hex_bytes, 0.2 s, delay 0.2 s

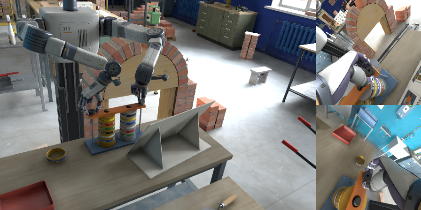R -242 640 1041, 0 100 0, -87 0 -49, 33, tips 15 23 124, 24 70 125, 6 71 125, -10 40 66, -22 39 60. L -21 641 1176, 0 100 0, 19 0 -98, 33, tips 15 -23 124, 24 -70 125, 6 -71 125, -10 -40 66, -22 -39 60. Base. Camera 856, 5 49 87, 100 -10 0

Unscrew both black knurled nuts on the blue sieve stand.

800800800800800800D7E7FF7FC7FD7FD8137FE8007F28008008008007F4800800800800800800800800B2D7FF8208028017E880180080E800800800800800800800800800800
